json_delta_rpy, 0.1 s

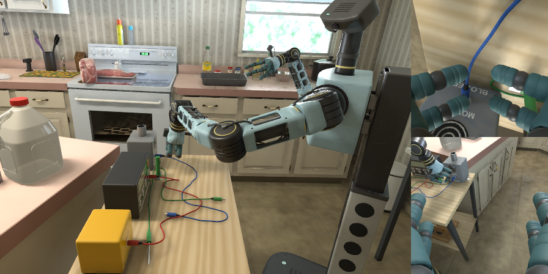R 465 -271 342, 60 72 -36, 76 -65 -4, 112, tips 19 -66 131, 19 66 131, -19 66 131, -19 -66 131. L 605 222 56, 28 -8 -96, -61 75 -24, 20, tips 19 18 109, 19 -18 109, -19 -18 110, -19 18 109. Base. Camera -4 1040 567, 45 -81 -39, -87 -50 4

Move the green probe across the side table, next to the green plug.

{"right": {"position": {"x": -0.4, "y": 0.0, "z": 0.1}}, "left": {"position": {"x": -14.4, "y": 19.4, "z": -0.8}, "rotation": {"roll": -0.2, "pitch": -0.9, "yaw": 4.9}}}
